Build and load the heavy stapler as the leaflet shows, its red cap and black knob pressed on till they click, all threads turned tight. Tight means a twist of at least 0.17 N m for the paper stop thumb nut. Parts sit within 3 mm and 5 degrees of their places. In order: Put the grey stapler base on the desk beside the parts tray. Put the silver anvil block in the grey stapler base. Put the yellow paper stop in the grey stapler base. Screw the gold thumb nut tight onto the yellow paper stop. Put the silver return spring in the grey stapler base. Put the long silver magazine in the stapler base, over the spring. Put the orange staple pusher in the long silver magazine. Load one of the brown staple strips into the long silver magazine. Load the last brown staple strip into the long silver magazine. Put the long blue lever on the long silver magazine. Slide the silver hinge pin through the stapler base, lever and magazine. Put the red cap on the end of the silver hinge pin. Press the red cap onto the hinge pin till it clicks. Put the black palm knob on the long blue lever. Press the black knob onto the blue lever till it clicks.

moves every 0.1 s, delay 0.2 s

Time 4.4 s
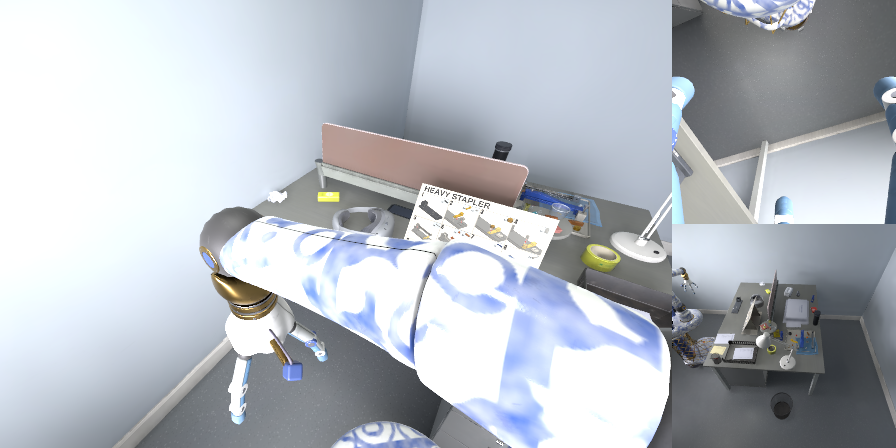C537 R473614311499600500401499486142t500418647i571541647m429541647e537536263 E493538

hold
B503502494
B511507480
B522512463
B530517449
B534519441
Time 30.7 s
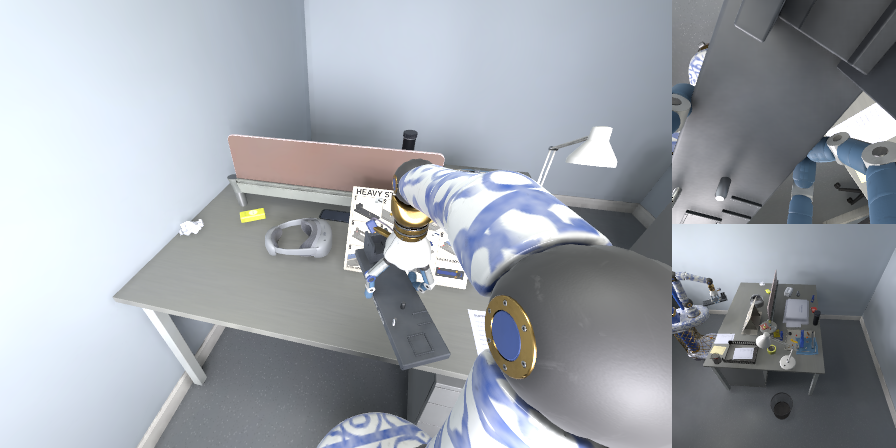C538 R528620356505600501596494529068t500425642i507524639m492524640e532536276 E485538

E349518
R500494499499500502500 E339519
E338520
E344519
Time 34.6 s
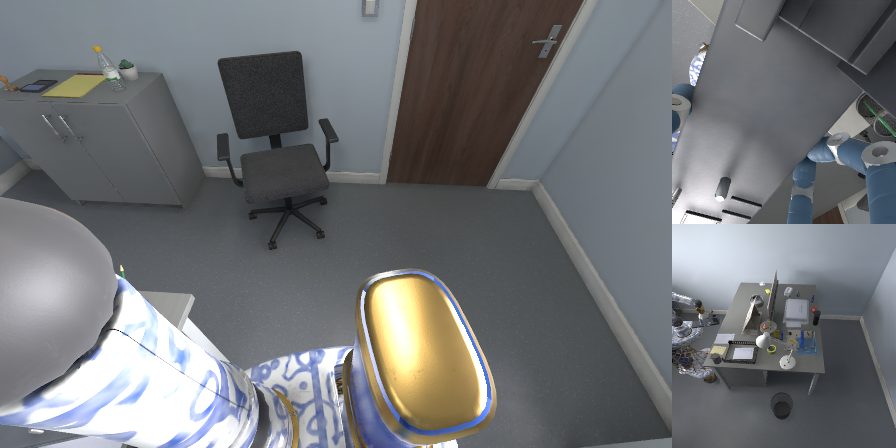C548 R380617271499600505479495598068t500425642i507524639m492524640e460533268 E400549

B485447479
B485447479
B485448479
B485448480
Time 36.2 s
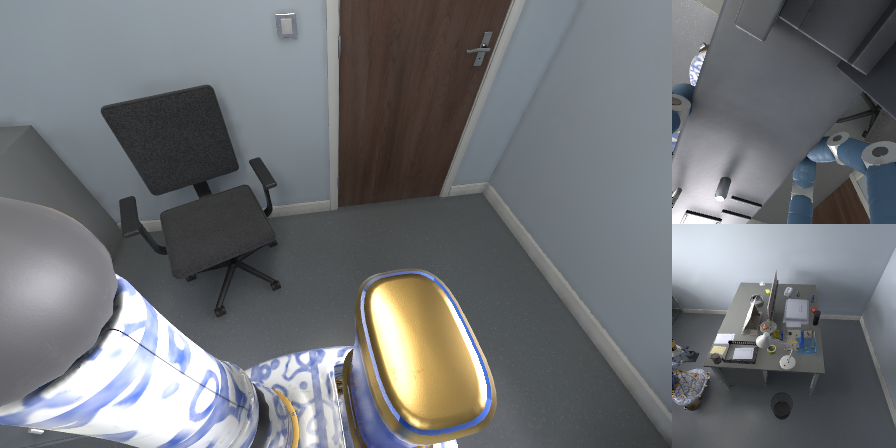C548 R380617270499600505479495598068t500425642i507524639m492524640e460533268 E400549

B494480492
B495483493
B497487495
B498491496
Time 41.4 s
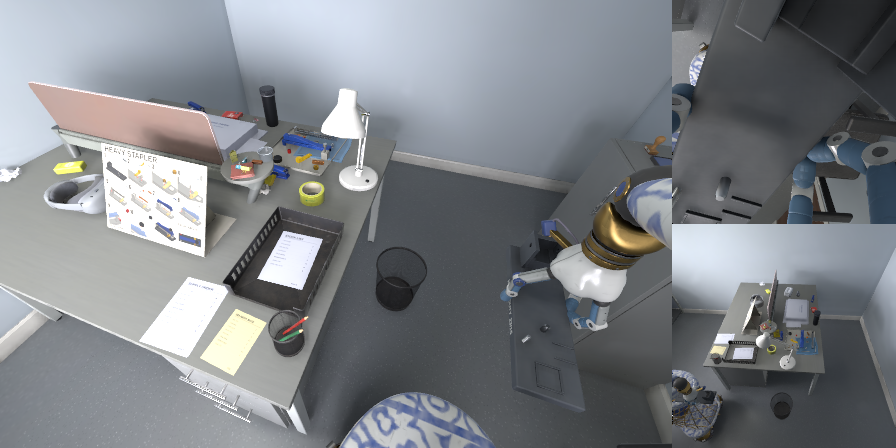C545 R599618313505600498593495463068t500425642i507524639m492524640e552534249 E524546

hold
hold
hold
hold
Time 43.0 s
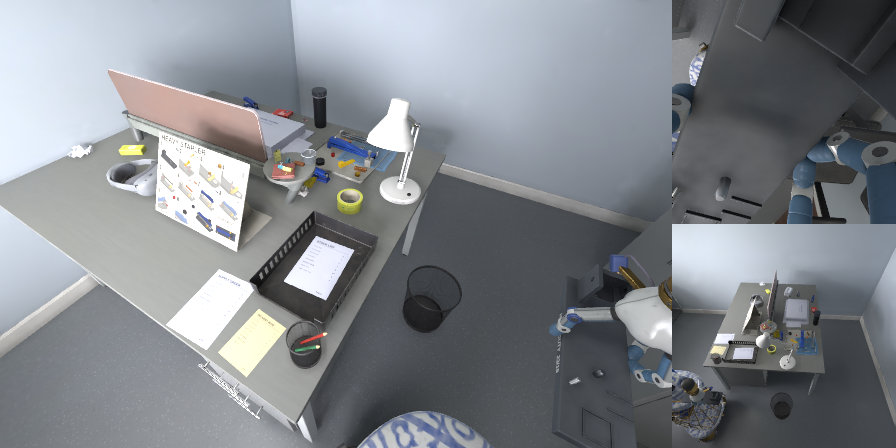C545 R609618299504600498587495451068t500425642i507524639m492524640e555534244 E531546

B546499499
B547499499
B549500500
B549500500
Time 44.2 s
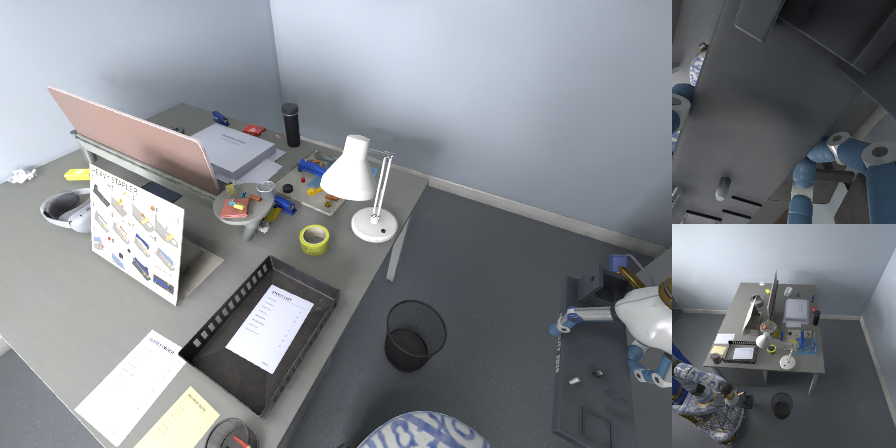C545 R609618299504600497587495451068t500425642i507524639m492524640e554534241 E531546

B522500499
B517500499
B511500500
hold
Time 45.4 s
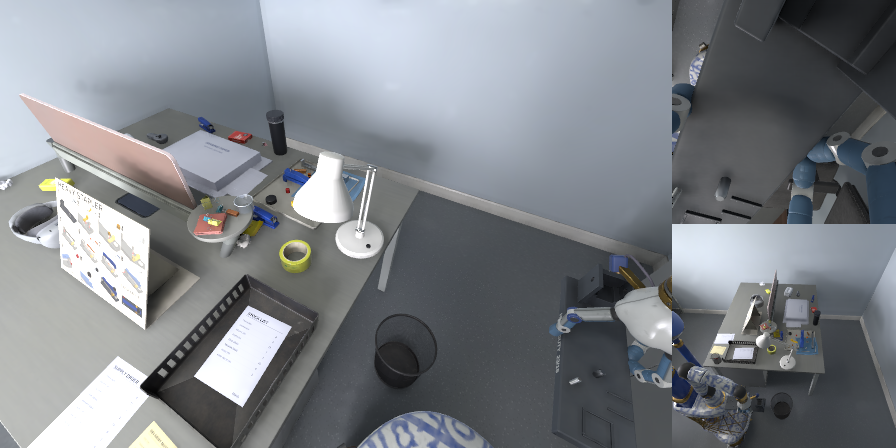C545 R609618299505600498587495451068t500425642i507524639m492524640e554534242 E531546

B535481499
B538479499
B541477500
B543475500
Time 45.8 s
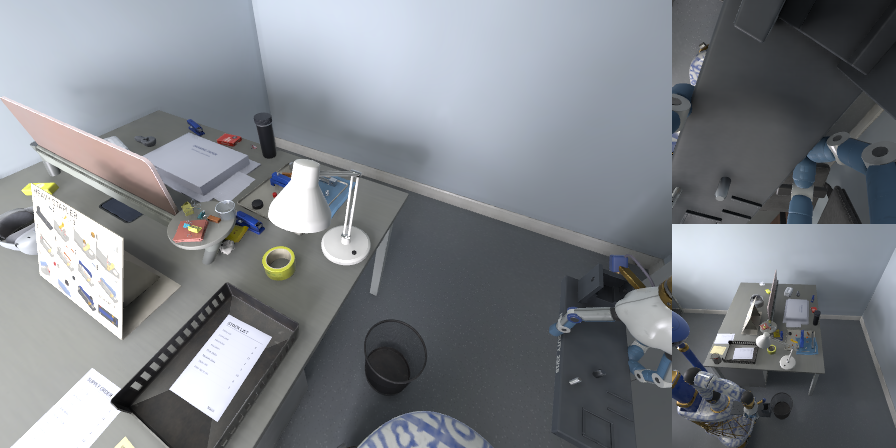C545 R609618299505600498587495451068t500425642i507524639m492524640e554534242 E531546

B545474500
B547474500
B549473500
B550472500
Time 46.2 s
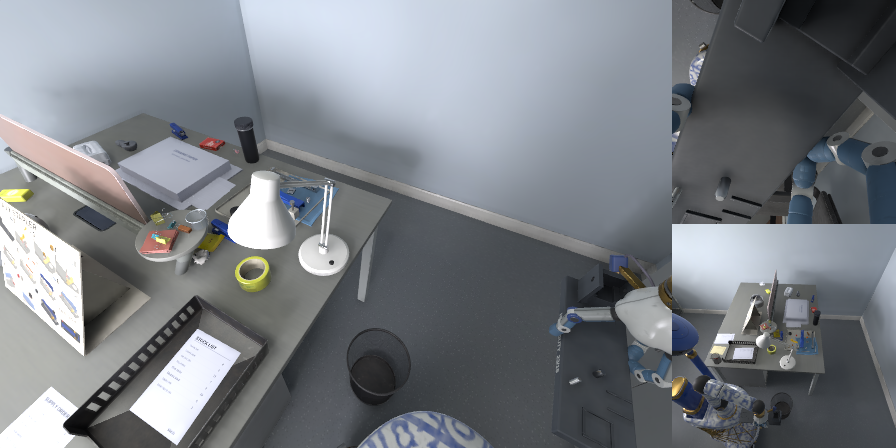C545 R609618299504600498587495451068t500425642i507524639m492524640e554534242 E531546

B550471499
B550471499
B550472500
B551472500
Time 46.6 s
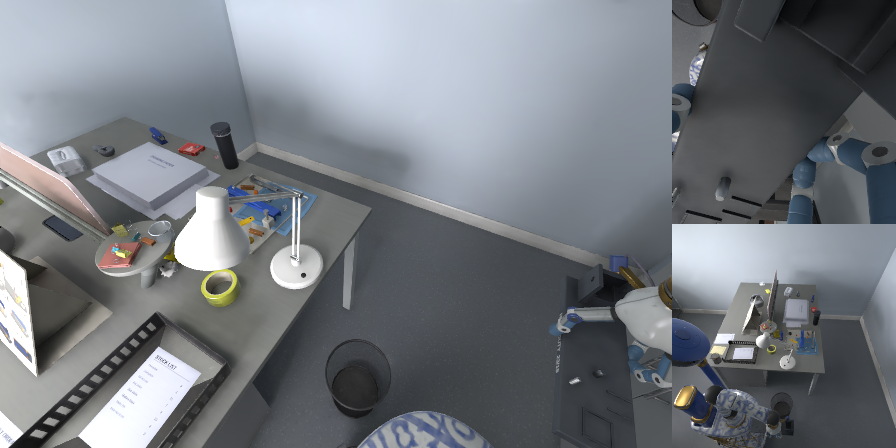C545 R609618299504600497587495451068t500425642i507524639m492524640e557534243 E531546

B549472500
B548473500
B546474500
B543476499
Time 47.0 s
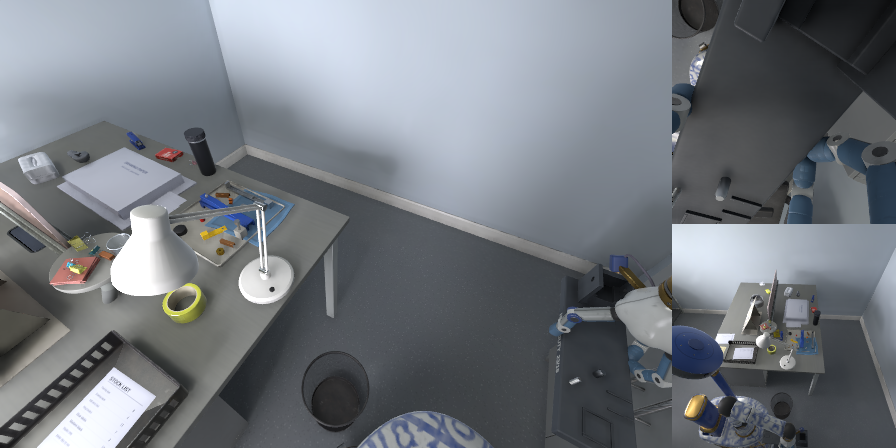C545 R609618299504600497587495451068t500425642i507524639m492524640e554534241 E531546

B541477499
B538479500
B535480500
B531482500
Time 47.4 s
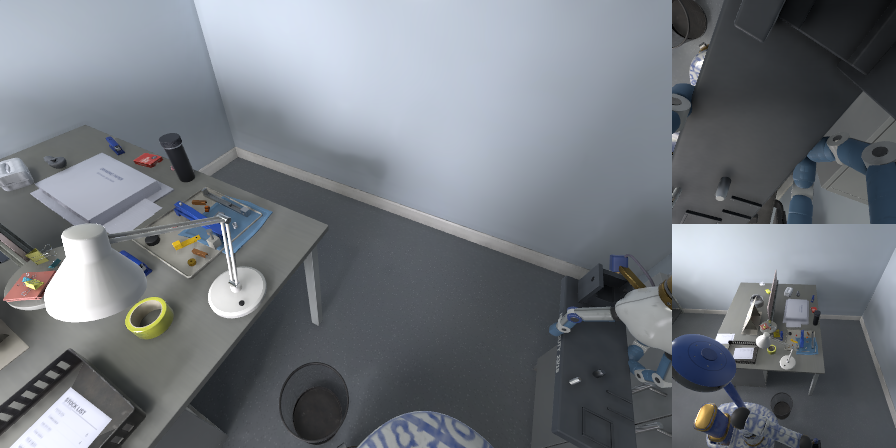C545 R609618299504600497587495451068t500425642i507524639m492524640e556534243 E531546

B528484500
B524487500
B520489500
B516491500
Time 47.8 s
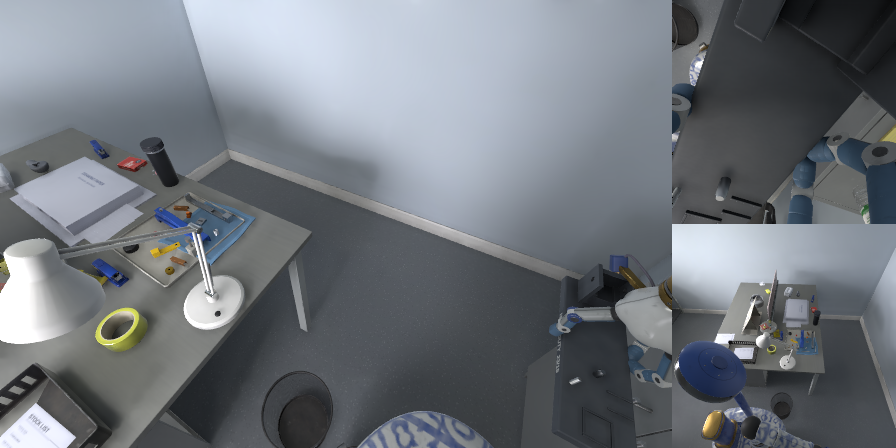C545 R609618299504600497587495451068t500425642i507524639m492524640e554534242 E531546

B511493500
B506496500
B503499500
B502500501
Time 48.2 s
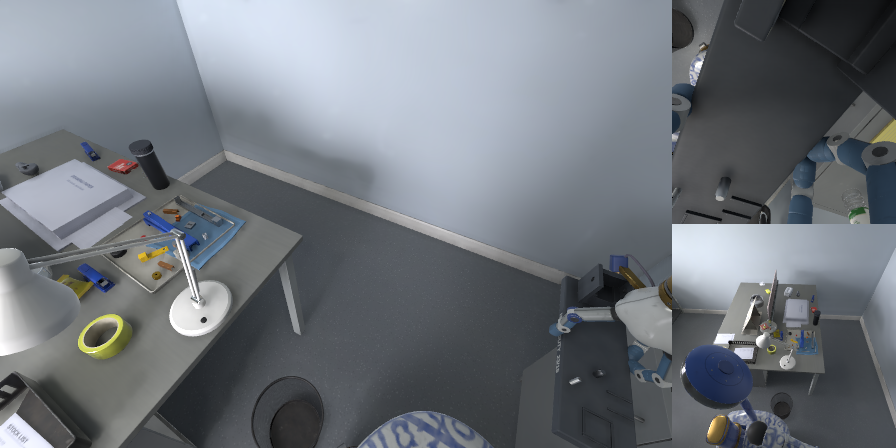C545 R609618299504600497587495451068t500425642i507524639m492524640e554534241 E531546

B503500502
B506499504
B509498506
B511498508
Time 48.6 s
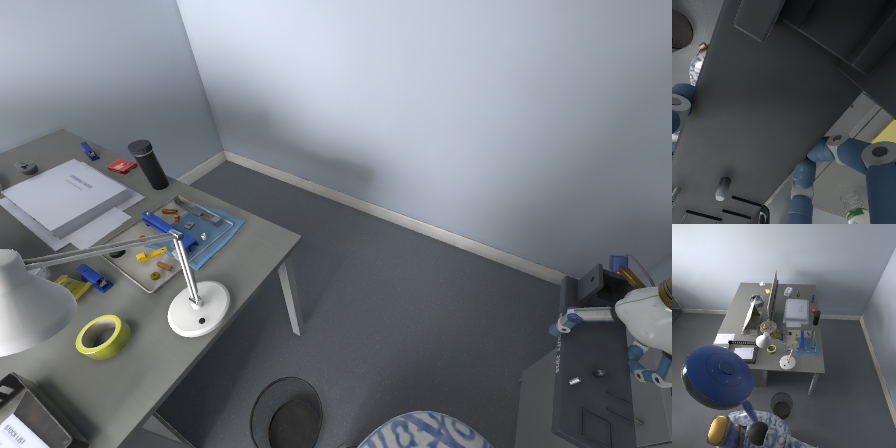C545 R609618299504600498587495451068t500425642i507524639m492524640e554534242 E531546

B513498510
B515497511
B517496512
B519496514
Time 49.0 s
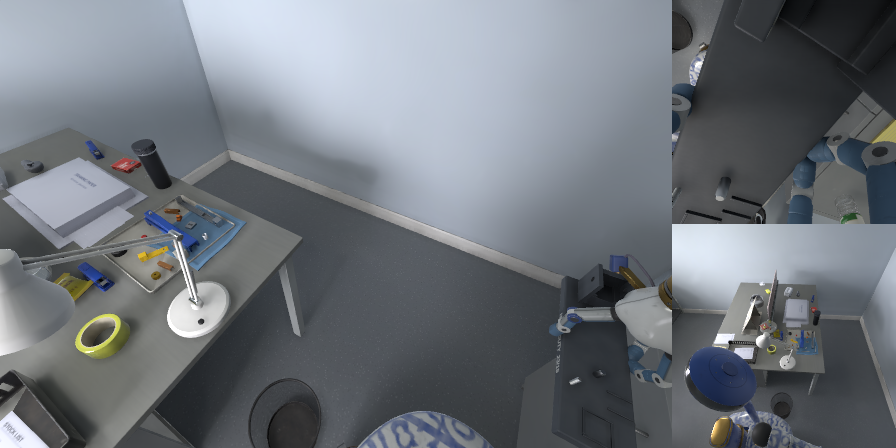C545 R609618299504600497587495451068t500425642i507524639m492524640e555534242 E531546

B522496516
B524496517
B526496519
B528495520
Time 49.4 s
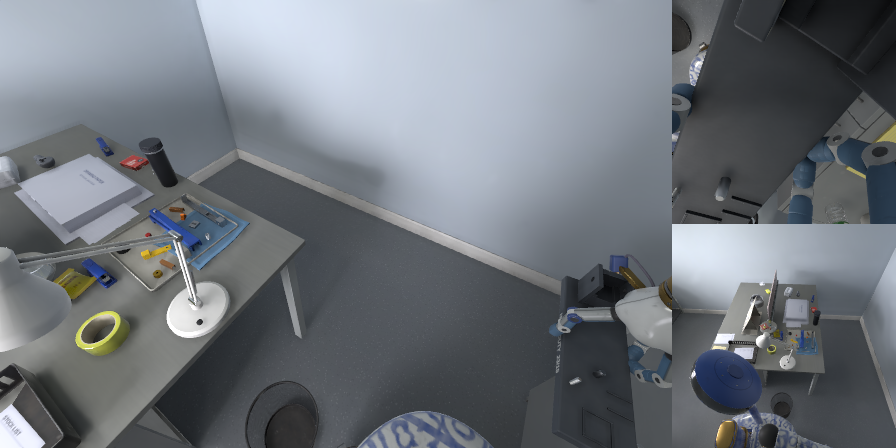C545 R609618299504600498587495451068t500425642i507524639m492524640e554534242 E531546

B530495522
B532494523
B534494524
B535494525
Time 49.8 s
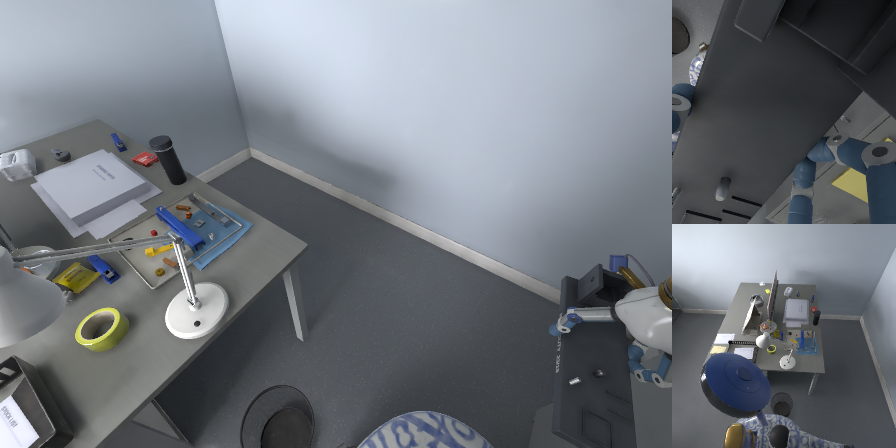C545 R609618299504600497587495451068t500425642i507524639m492524640e554534242 E531546

B537494526
B539494528
B540493529
B542493530
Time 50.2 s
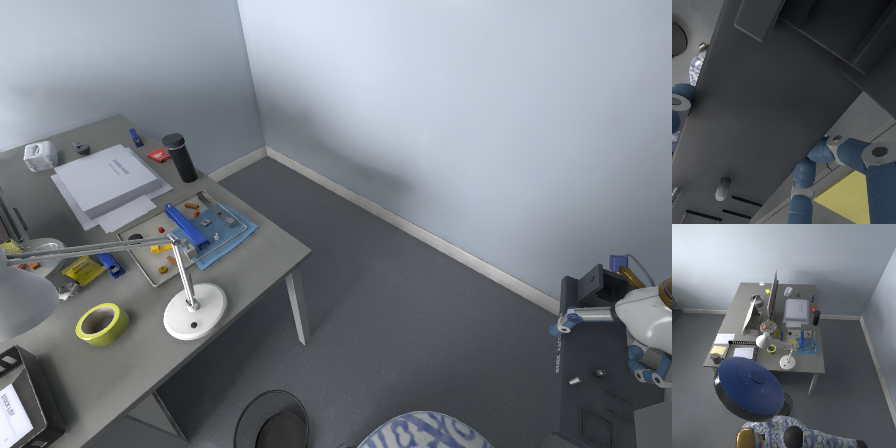C545 R609618299504600497587495451068t500425642i507524639m492524640e554534242 E531546

B543493531
B545493533
B546492533
B547492534
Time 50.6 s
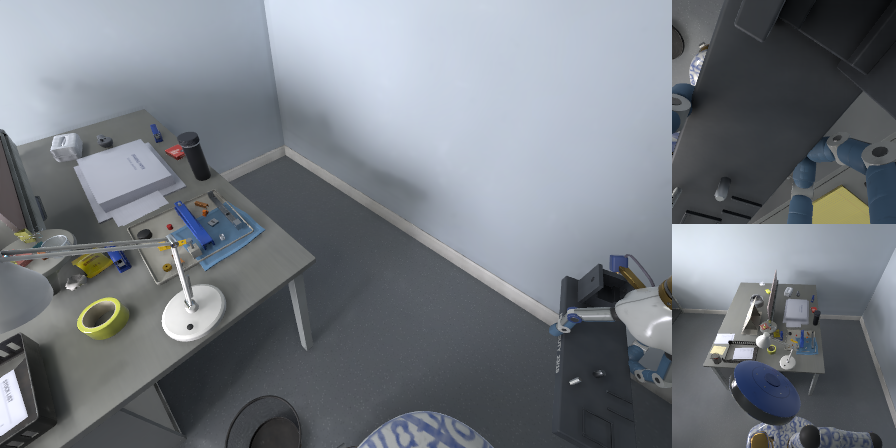C545 R609618299504600497587495451068t500425642i507524639m492524640e555534244 E531546

B548492535
B549492535
B550492536
B552492537
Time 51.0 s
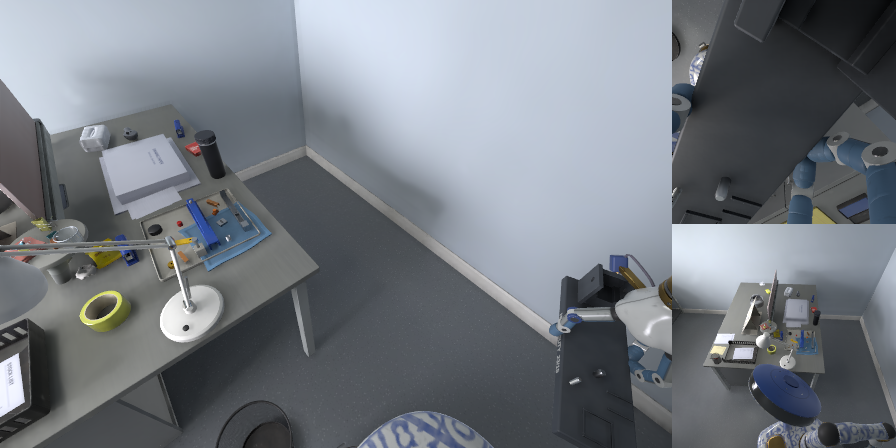C545 R609618299504600497587495451068t500425642i507524639m492524640e554534242 E531546

B552492537
B552492537
B552491538
B553491538
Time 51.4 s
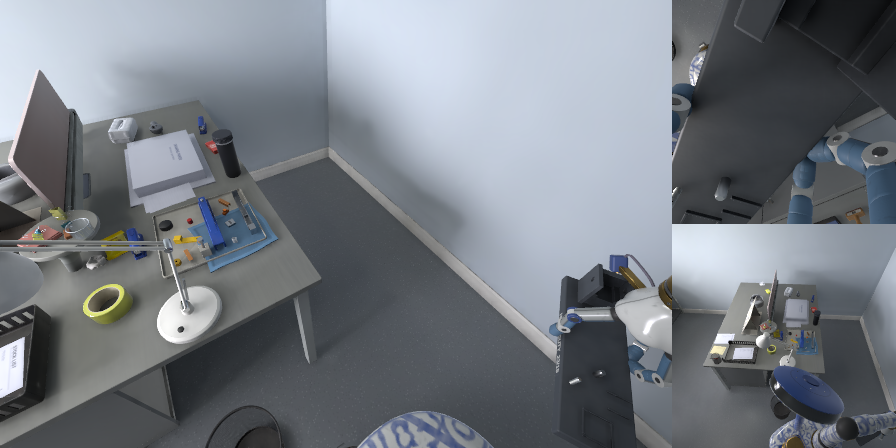C545 R609618299504600497587495451068t500425642i507524639m492524640e554534242 E531546

B554491539
B554492539
B554492539
B554492538
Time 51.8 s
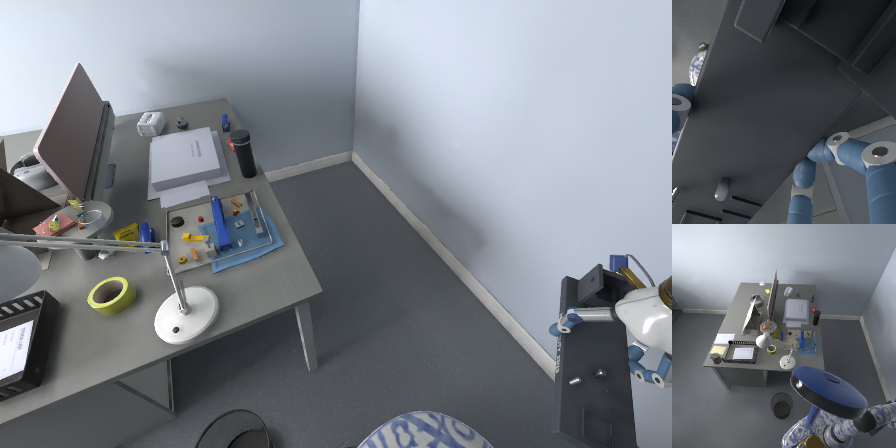C545 R609618299504600497587495451068t500425642i507524639m492524640e554534242 E531546

B554491538
B553491538
B553491539
B552492538
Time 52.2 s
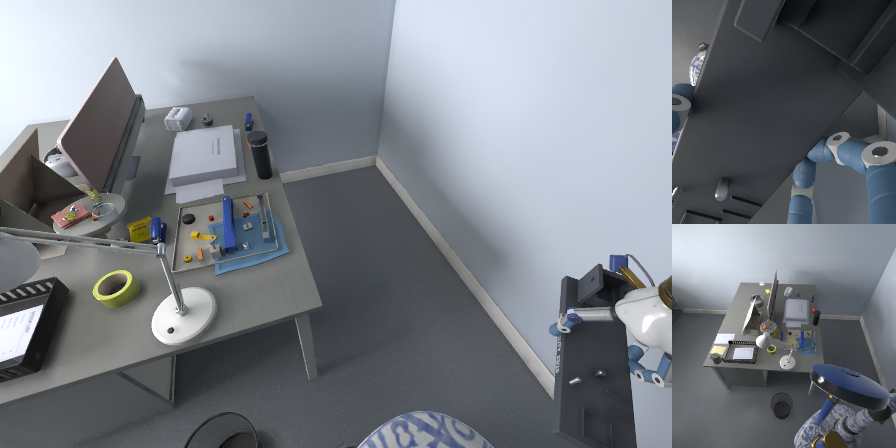C545 R609618299504600497587495451068t500425642i507524639m492524640e554534241 E531546

B552492538
B552492537
B552492536
B551492536
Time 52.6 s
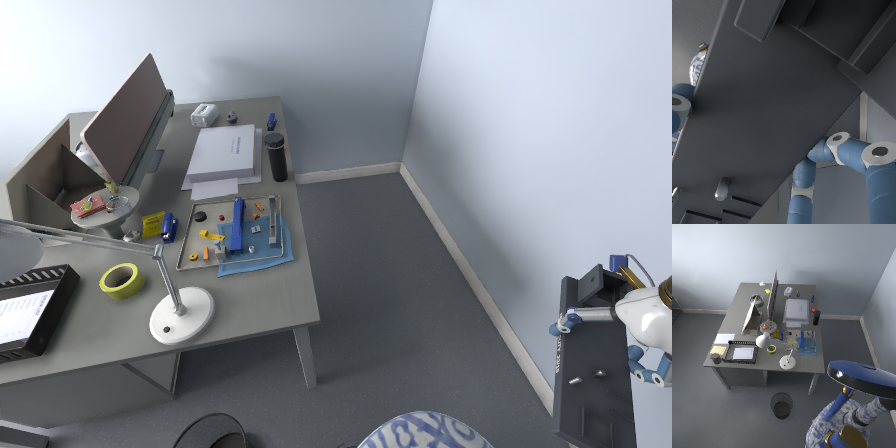C545 R609618299504600497587495451068t500425642i507524639m492524640e554534242 E531546

B549492536
B548492535
B547492534
B546492533
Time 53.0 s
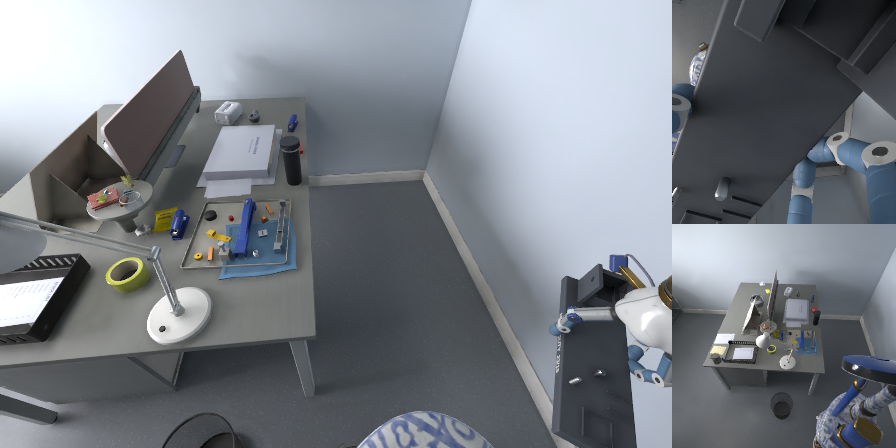C545 R609618299504600497587495451068t500425642i507524639m492524640e554534242 E531546

B545492532
B544493531
B543493531
B541493530
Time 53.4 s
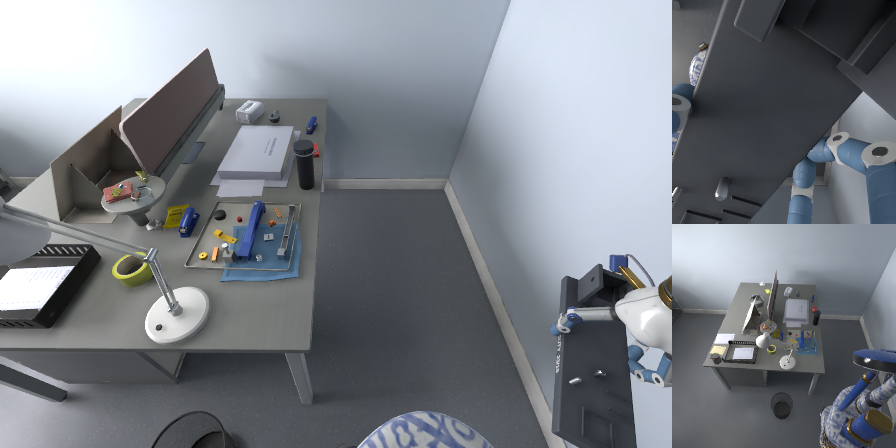C545 R609618299504600497587495451068t500425642i507524639m492524640e554534242 E531546

B539493528
B537494526
B536494526
B534494525
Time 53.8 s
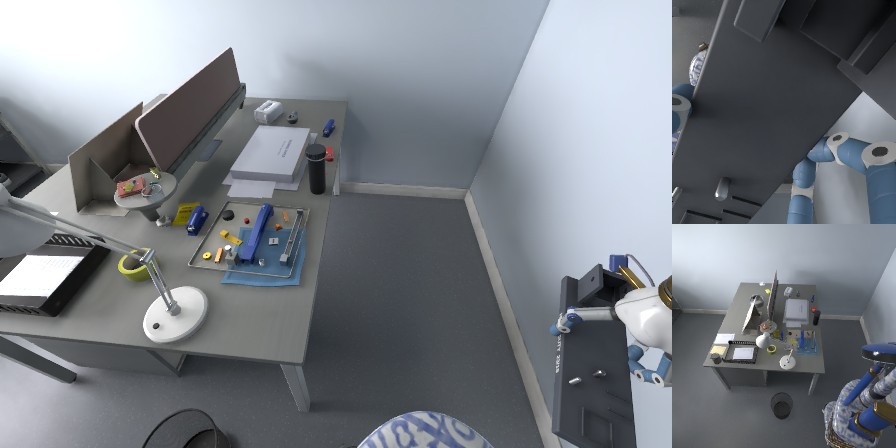C545 R609618299504600497587495451068t500425642i507524639m492524640e554534242 E531546

B532494523
B530495522
B528495520
B526496519
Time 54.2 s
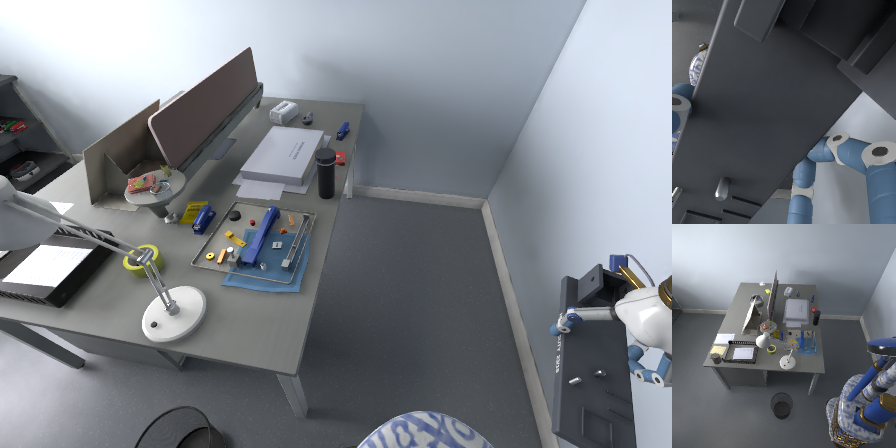C545 R609618299504600497587495451068t500425642i507524639m492524640e555534243 E531546

B524496517
B522496516
B521496515
B518497513
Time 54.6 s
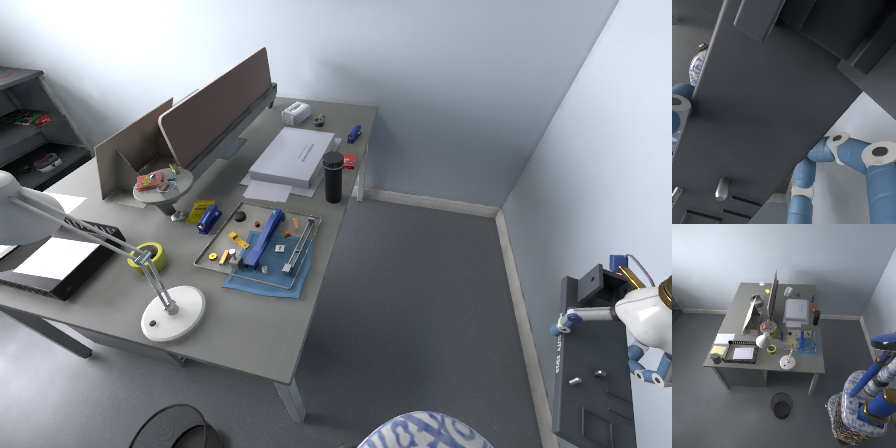C545 R609618299504600497587495451068t500425642i507524639m492524640e554534242 E531546

B516497511
B513497510
B511498508
B509498506
